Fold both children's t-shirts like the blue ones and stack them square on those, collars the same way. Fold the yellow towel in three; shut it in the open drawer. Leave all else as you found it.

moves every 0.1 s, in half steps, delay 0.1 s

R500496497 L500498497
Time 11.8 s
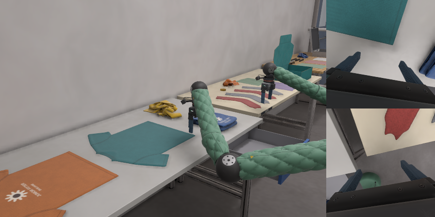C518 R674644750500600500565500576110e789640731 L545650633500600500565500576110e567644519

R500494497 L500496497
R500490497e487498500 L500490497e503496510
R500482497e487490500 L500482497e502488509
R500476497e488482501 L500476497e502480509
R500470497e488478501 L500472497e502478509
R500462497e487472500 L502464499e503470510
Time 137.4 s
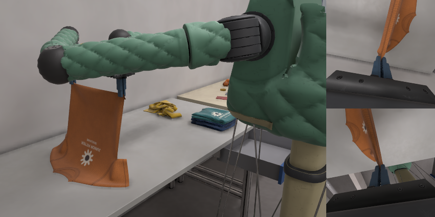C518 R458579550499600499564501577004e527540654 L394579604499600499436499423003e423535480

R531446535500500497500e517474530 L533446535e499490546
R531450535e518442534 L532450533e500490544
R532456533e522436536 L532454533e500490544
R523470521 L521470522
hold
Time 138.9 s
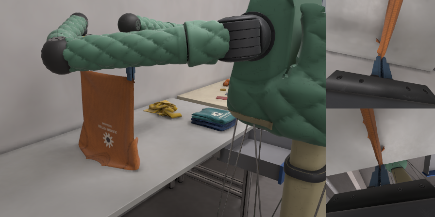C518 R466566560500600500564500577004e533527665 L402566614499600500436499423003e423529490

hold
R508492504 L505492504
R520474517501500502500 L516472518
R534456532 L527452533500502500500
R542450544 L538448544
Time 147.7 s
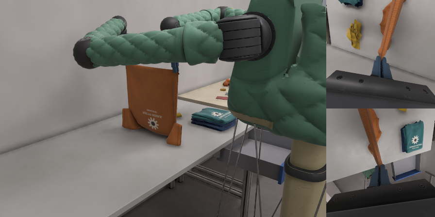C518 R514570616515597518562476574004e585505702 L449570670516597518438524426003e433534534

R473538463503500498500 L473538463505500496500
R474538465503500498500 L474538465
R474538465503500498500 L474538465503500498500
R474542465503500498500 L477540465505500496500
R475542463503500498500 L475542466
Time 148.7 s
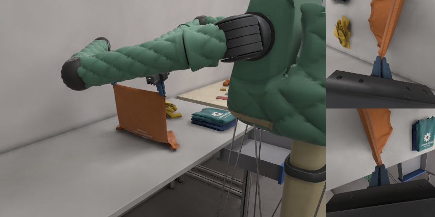C518 R498593597521594525561467572004e555518686 L434594651521594525439533428003e429549511

R476542468504500499500 L476540468503500498500
R476540468503498498500 L477542469
R476542468 L476542468502500499500
R477542469502500499500 L477542469503500498500
R477542469 L476542468
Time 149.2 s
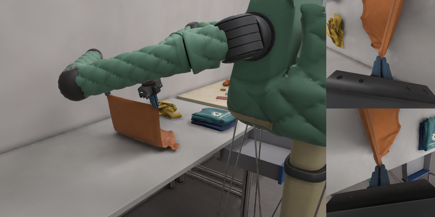C518 R490606588523593527560464572004e544526676 L426606643523593527440536428003e429555501

R476542468502500499500e465532459 L476542468502500499500
R476544468503500498500e464530457 L477542469503500498500
R477542469e466530458 L477540469
R479542468503500500500 L476542468503500500500
R476542468 L476540471503500500500e506518491
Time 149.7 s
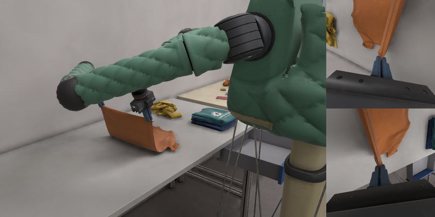C518 R483618580525592529559461571004e535534666 L419619634525592529441539429003e430561493

R477544469502500499500 L477544469502500499500e507520492
R479542471 L477540469502500499500e506520495
R477542469502500499500 L479542468502500499500
R477544469 L479544471502500499500
R477544469503500500500 L479544471502500499500
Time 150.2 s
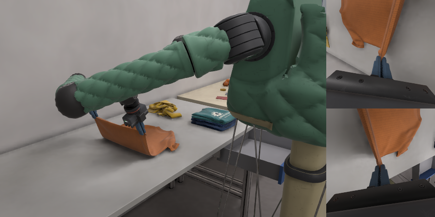C518 R476631571526591531559459570004e527542654 L412631625526591531441540430003e431565486

R479544471 L479544471502500499500
R480544473502498499500e478532449 L479544471503500498500
R480544473502498499500e478532447 L479544471
R479544471502500499500e480534445 L479546471503498500500
R479544471e481532447 L480542473
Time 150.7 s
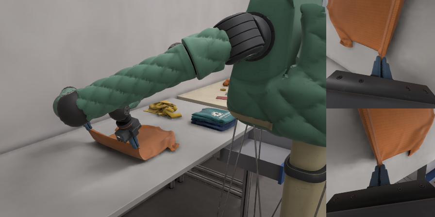C518 R469644563528590533558457569004e522550642 L405645617528590532442543431003e433570482

R479542471e484536447 L479542471502500499500
R480538473501500502500e493552450 L480538473
R482532476e496548454 L483532477
R486528478 L486526478
R487520480 L487520480
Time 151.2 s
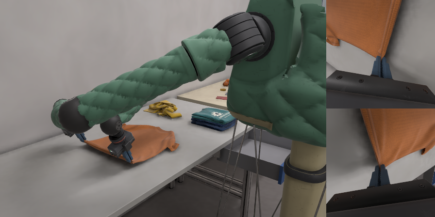C518 R462656555528590534558456568004e519560630 L398657610529590534443544431003e435575479

R491516484500500500500 L488514484
R493512488 L492510489
R494506492 L495506494
R498502497 L499502496
R502500499
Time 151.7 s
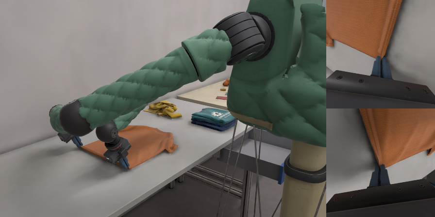C518 R459661551528590534558456569004e518564624 L395662605529590534443544431003e436576478

hold
hold
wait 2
R503496500
R505496504 L502496503
L504496505
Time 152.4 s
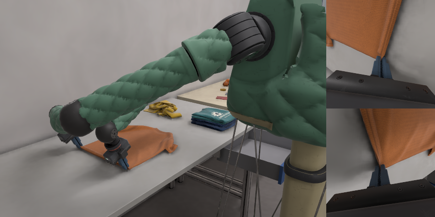C518 R459661551528590534558456569004e518564624 L395662605529590534443544431003e436576478

hold
hold
hold
R502498499490498507520 L500494497490500510520
R500500497480498517500 L498494494479500518500
R498500497475500521500 L497494492474500522500e487474537
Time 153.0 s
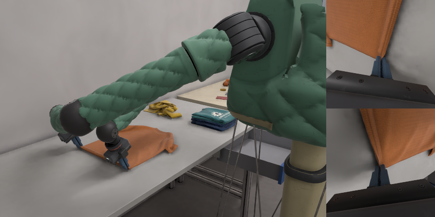C518 R459662551526591531559459570004e519564626 L395662605526591531441541430003e435576479

R493498490474500522500 L494498489474500522500
R490498483474500522500e523518531 L489496486475500521500
R486498478475500521500e519516523 L486498478475500521500
R482498476479500518500 L484498475479500518500
R484500475483500515500 L482496476483500515500
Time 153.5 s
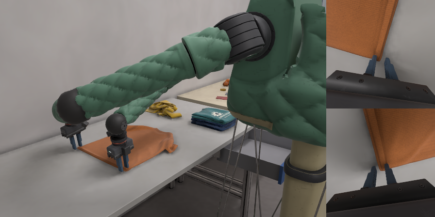C518 R456662548507599509564489576024e526567638 L392662602507599508436511424023e432568484

R482500476490500510500 L483498473489500508500
R481496474495500504500 L481496474
R481490474 L481490474
R483488477 L483486477
R492490486 L492490486
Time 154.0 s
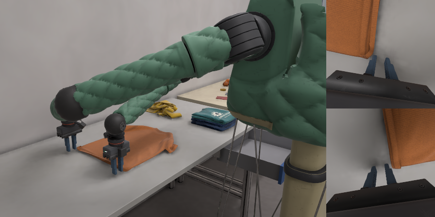C518 R450662541500600500564500577024e526570636 L386662595500600500436500423023e431566482

hold
hold
hold
R503492500 L502490499
R503486500500498500500 L502486499
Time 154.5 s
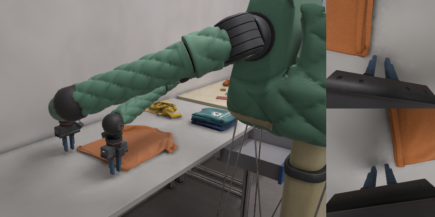C518 R449661539500600500564500577024e525570634 L385661593500600500436500423023e431565481

R506476501e492486499 L500478497501498502500
R507464502500496500500e492482503 L502468496501496502500
R508454504500494500500e496482508 L504458495500494500500
R512448506500492500500e498482511 L506452495498494501500
R516440511500490500500e497472517 L508444494498492501500
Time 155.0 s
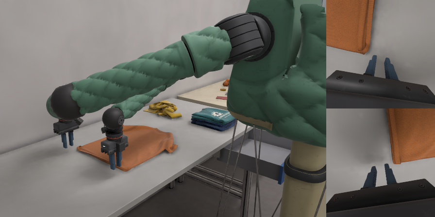C518 R450654540500600500562500579024e524565637 L385655592500600501438500422023e430563478

R521438512500488500500 L510442490500490500500
R526438518500482500500 L515440487500484500500e494480492
R535442524500476500500 L521444485500476500500
R541442532500474500500 L527446483500474500500
R547444537499472498500 L532448479499472498500
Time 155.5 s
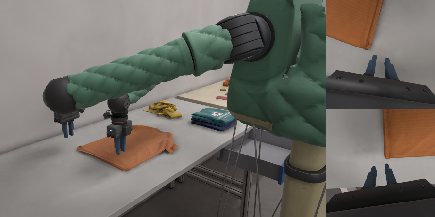C518 R456638544499600500549500587024e526555646 L387640589499600500450500414023e428556472

R552446544499472498500e524460552 L538448474499472498500
R557450547500474500500e528460554 L541450472500474500500
R562452551502474499500 L545452470500472500500
R565454554502474499500 L548456467499472498500
R563458555500474500500 L549460466499474498500
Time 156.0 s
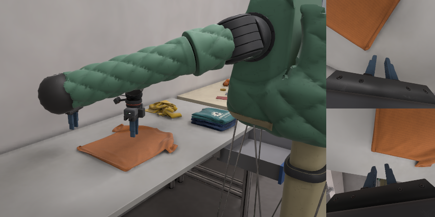C518 R470624557499600500524500597024e534544663 L398627582499600500474500403023e429552460

R567460560499472498500 L551460465500472500500e505488466
R566464558500472497500 L551462468500472500500e505486469
R563468558502474499500 L548464467500472500500
R559472556500474500500 L547470470500474497500
R556474556500474500500e556472548 L546472471500474497500
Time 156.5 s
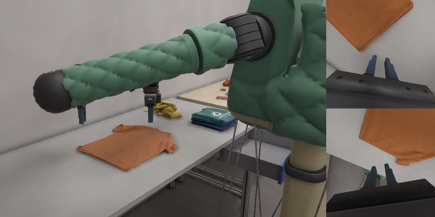C518 R487614572499600500499500600024e549535680 L411617573499600500501500400023e431547448

R554476557502474499500e557470547 L544472472500472500500
R556476556502472499500e560476545 L544472475500472500500
R556476556499472498500e565476544 L544474475499474498500
R557476557499474498500e568476542 L547474476499474498500
R556478558502474499500e570478541 L548474477500472500500
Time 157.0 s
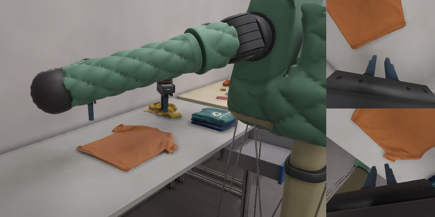C518 R502608588500600500472500596024e567527693 L422610565499600500527500404023e433545439

R558480562502472499500e573474538 L549476476500472500500
R558480559500472500500 L548478477499474498500e503496488
R557480560500474500500 L546478478499472498500
R558482562500474500500 L547478480500472500500
R561488562502472499500 L552484479500474500500
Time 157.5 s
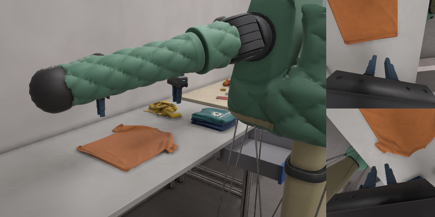C518 R517602604499600500449500586024e589519704 L435604559499600500551500414023e435542432

R557488560502474499500 L549482482500474500500
R550490555500476500500 L543486484500476500500
R544492550500478500500 L538490484499478498500
R539494543500482500500e564492510 L533492488499482498500
R531496535502486499500e549488509 L527492490500486500500
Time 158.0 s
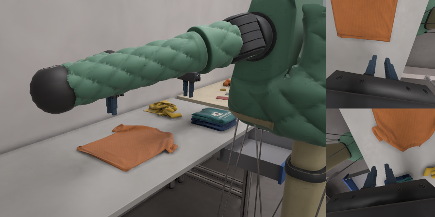C518 R531600620499600500430500571024e614516711 L447601554499600500570501429023e437542428

R525498527502490499500 L521494492500490500500
R517498517500494500500 L515496494500492500500
R511498512500496500500 L510496497
R506498505
R504498502 L504498499
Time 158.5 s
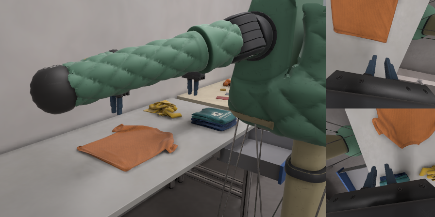C518 R537600627500600500424500565024e624514712 L451600552499600500576501435023e438541426

hold
hold
R503500498500500500493 L502496506500500500493
R500502497 L498496514
R498506497 L493498528
R496510495500500500493 L491500542500500500493
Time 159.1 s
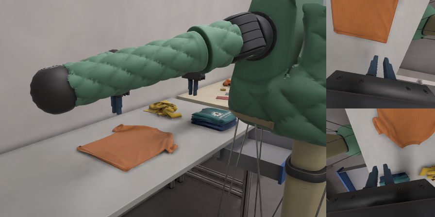C518 R537600627500600500424500564017e624514712 L451600553500600500576500435016e437542428

R494514492 L487502557
R493518490500500500497 L483504567500500500497
R492522489 L480506577
R490526487498500501497 L479508583500500500497
R489526486 L480510587e479522600
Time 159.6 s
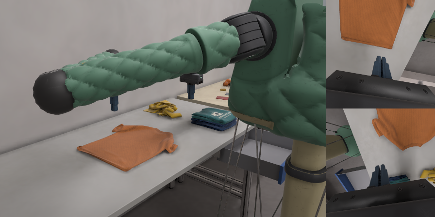C518 R534605624501600500424500564003e619517711 L446602570500600500576500435002e432547444

R489526486501500502500 L482512590e481518599
R489524486 L484514586
R489524486e467516492 L484514586501498502500
R489526486e471516494 L486516585
R488526487e470518493 L487516584
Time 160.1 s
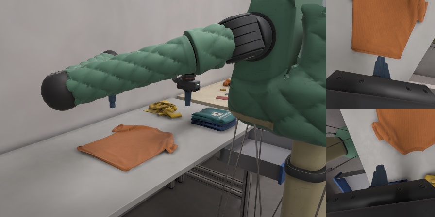C518 R530613621500600500423500564000e611522710 L440606594501600499577499436000e428552468

R488526487 L489518583
R489524486 L490520584
R489524486 L491522586
R488524487 L492522583
R488526484 L492526583
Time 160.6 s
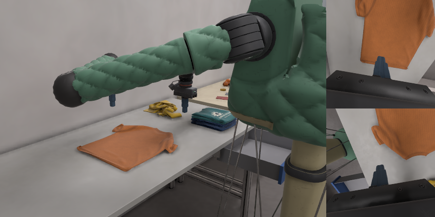C518 R526621617500600500424500564000e604527708 L436612618501600499577499436000e428557492

R488526484 L495530584
R488526487 L496532582
R488526484 L496534582e526512595
R488524484 L498536581
R488524487 L498536581
